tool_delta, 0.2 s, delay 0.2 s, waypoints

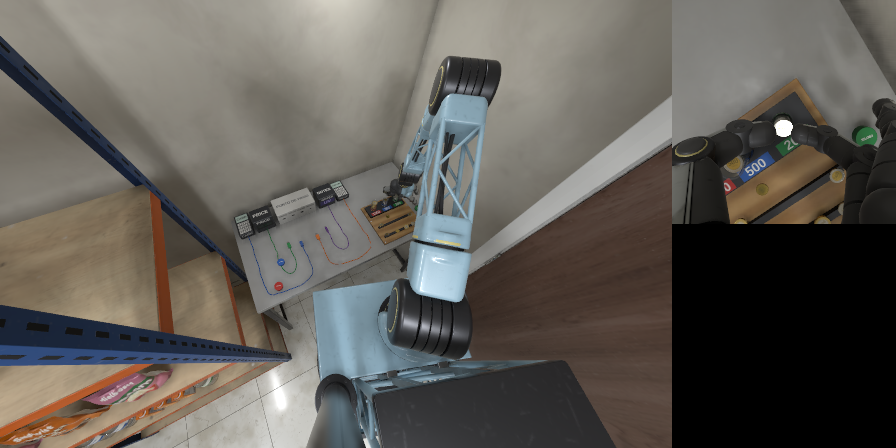R 331 961 773, 7 94 33, 98 0 -20, 15, tips 0 -20 158, 30 105 171, 0 17 160, -30 109 170. Base. Camera 1827, 0 85 52, 100 0 0

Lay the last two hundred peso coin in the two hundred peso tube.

R500500500500500499510t500496500i500512492m500505500r500511491 B500500500
